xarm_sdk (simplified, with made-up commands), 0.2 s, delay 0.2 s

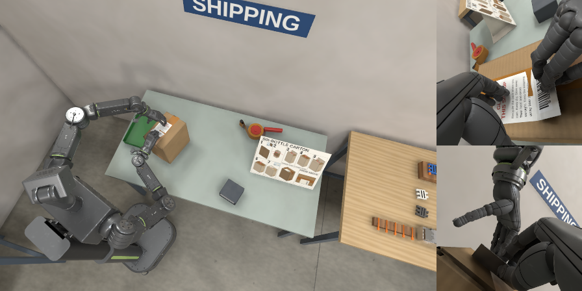R 570 101 1018, 83 13 -55, 54 9 84, 0, tips 12 34 103, 19 42 104, 5 41 105, -9 36 47, -18 35 43. L 619 143 1019, -6 11 -99, -52 85 12, 81, tips 12 11 103, 18 -88 105, 3 -90 105, -11 -90 102, -24 -88 86. Base. Camera 232 -589 2370, 33 23 -91, 58 -81 0
right.set_servo_cartesian([569.7, 100.9, 1017.8, 123.2, -0.1, 99.2])
right.set_gripper_position(0)
right.move_thumb(12.3, 33.8, 103.0)
right.move_index(19.2, 42.0, 104.4)
right.move_middle(4.6, 41.4, 104.8)
right.move_ring(-8.7, 36.2, 47.1)
right.move_little(-18.5, 35.1, 42.5)
left.set_servo_cartesian([618.7, 143.0, 1018.9, 172.9, 0.0, -148.6])
left.set_gripper_position(850)
left.move_thumb(12.5, 10.8, 102.9)
left.move_index(17.7, -87.8, 104.7)
left.move_middle(3.1, -89.6, 104.9)
left.move_ring(-10.7, -90.0, 102.5)
left.move_little(-23.8, -88.0, 85.7)
base.move(0.0, 0.0, 0.0)

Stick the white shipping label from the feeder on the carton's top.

right.set_servo_cartesian([570.3, 101.3, 1017.2, 123.3, 0.0, 99.2])
right.move_thumb(13.2, 50.7, 95.2)
right.move_index(16.9, 32.3, 99.5)
right.move_middle(4.4, 32.5, 99.8)
right.move_ring(-9.0, 35.5, 47.0)
right.move_little(-18.1, 35.1, 42.4)
left.set_servo_cartesian([618.4, 142.2, 1012.7, 173.0, 0.0, -148.6])
left.move_thumb(12.8, 10.9, 102.8)
left.move_index(17.3, -89.2, 104.3)
left.move_middle(3.2, -89.5, 104.9)
left.move_ring(-10.7, -90.6, 101.8)
left.move_little(-23.1, -88.2, 85.5)
base.move(-0.2, -0.2, 0.0)
